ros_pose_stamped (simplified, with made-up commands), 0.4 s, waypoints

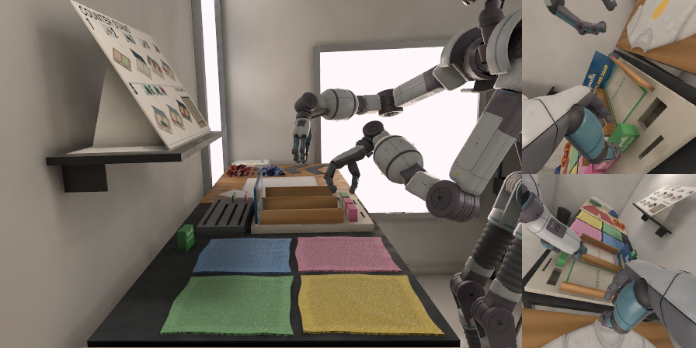R 664 -317 178, 0 0 -100, 34 94 0, 25, tips 21 35 153, 30 81 155, 6 81 155. L 527 -110 91, 9 53 -84, -100 1 -10, 46, tips 21 -25 154, 29 -91 155, 6 -91 155. Base. Camera 724 1413 434, 7 -98 -18, -100 -6 -4
right_pose: {position: {x: 0.6642, y: -0.3174, z: 0.1783}, orientation: {x: 0.174, y: 0.985, z: 0.000, w: 0.003}}
right_gripper: {position: 0.0248}
right_thumb: {thumb_x: 0.0211, thumb_y: 0.0355, thumb_z: 0.1530}
right_index: {index_x: 0.0296, index_y: 0.0806, index_z: 0.1547}
right_middle: {middle_x: 0.0055, middle_y: 0.0808, middle_z: 0.1546}
left_pose: {position: {x: 0.5270, y: -0.1105, z: 0.0906}, orientation: {x: -0.684, y: 0.674, z: 0.161, w: 0.230}}
left_gripper: {position: 0.0457}
left_thumb: {thumb_x: 0.0214, thumb_y: -0.0248, thumb_z: 0.1535}
left_index: {index_x: 0.0294, index_y: -0.0908, index_z: 0.1547}
left_middle: {middle_x: 0.0058, middle_y: -0.0910, middle_z: 0.1547}
base: {forward: 0.0000, left: 0.0000, turn_left: 0.000}

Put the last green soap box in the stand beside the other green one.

right_pose: {position: {x: 0.6641, y: -0.3170, z: 0.1781}, orientation: {x: 0.174, y: 0.985, z: 0.000, w: 0.002}}
right_thumb: {thumb_x: 0.0213, thumb_y: 0.0355, thumb_z: 0.1530}
right_index: {index_x: 0.0296, index_y: 0.0815, index_z: 0.1548}
right_middle: {middle_x: 0.0056, middle_y: 0.0809, middle_z: 0.1546}
left_pose: {position: {x: 0.5964, y: 0.0050, z: 0.1396}, orientation: {x: -0.694, y: 0.703, z: 0.046, w: 0.148}}
left_thumb: {thumb_x: 0.0216, thumb_y: -0.0242, thumb_z: 0.1535}
left_index: {index_x: 0.0294, index_y: -0.0909, index_z: 0.1547}
left_middle: {middle_x: 0.0058, middle_y: -0.0914, middle_z: 0.1547}
base: {forward: 0.0000, left: 0.0002, turn_left: 0.000}
